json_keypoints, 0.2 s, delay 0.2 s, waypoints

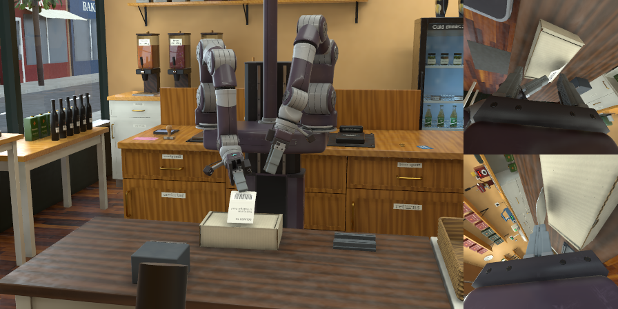R 429 -4 150, 79 38 -48, -50 -3 -86, 0. L 378 71 207, 22 -31 -93, 96 25 15, 70. Base. Camera 2123 349 593, -96 -22 -19, -22 98 -1
{"right": {"points": [333.9, -49.8, 207.6, 434.0, -3.4, 159.2, 423.8, -4.1, 141.7]}, "left": {"points": [351.6, 108.2, 318.5, 421.5, 82.5, 214.1, 335.1, 60.2, 200.7]}, "base": [0.0, 0.0, 0.000]}

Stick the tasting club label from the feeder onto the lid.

{"right": {"points": [326.9, -48.5, 188.3, 419.3, -2.6, 126.2, 406.9, -3.3, 110.5]}, "left": {"points": [352.9, 108.5, 317.7, 422.3, 81.8, 213.3, 335.6, 60.5, 200.1]}, "base": [0.5, 0.0, 0.000]}
